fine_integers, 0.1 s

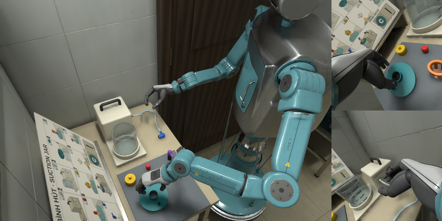R 542 -3 920, 47 73 -50, 84 -54 0, 30, tips 15 24 124, 21 70 125, 4 70 126. L 490 391 851, 0 0 -100, -99 -12 0, 52, tips 15 -14 125, 21 -81 125, 4 -80 125. Base. Camera 419 806 1687, 4 -71 -70, -100 -7 1
54228,-259,92040,-20822,-11365,-11999,3015,1521,2440,12447,2106,6959,12544,417,6952,12562,48995,39067,85136,23543,-20782,-28,5191,1510,-1364,12459,2120,-8068,12522,414,-8042,12483,0,0,0

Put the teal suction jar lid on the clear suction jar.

54223,-259,92021,-20822,-11366,-11998,3064,1471,2476,12441,2102,6966,12542,420,6973,12569,48967,38999,83196,23536,-20774,-35,5277,1525,-1307,12463,2116,-8108,12523,416,-8072,12488,3,7,-2
